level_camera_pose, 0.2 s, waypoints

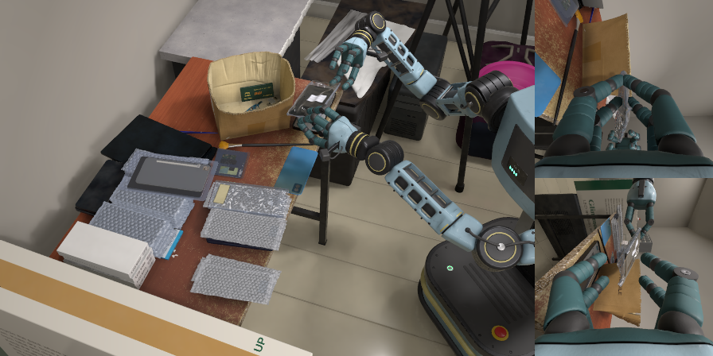R 140 1038 1229, -47 7 -88, -3 -100 -6, 43, tips 19 -30 131, 19 30 131, -19 30 131, -19 -30 131. L 47 1007 1036, -75 6 65, 2 -99 11, 0, tips 19 4 131, 19 -6 132, -19 -9 134, -19 10 133. Camera 1127, -4 76 65, 100 5 0
R535759557453507412497400494043t500500500i500500500m500500500r500500500 L512752509425506565502401511000t500500500i500500500m500500500r500500500

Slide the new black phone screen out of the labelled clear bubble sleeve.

Lt500486492i500522488m500528485r500474486
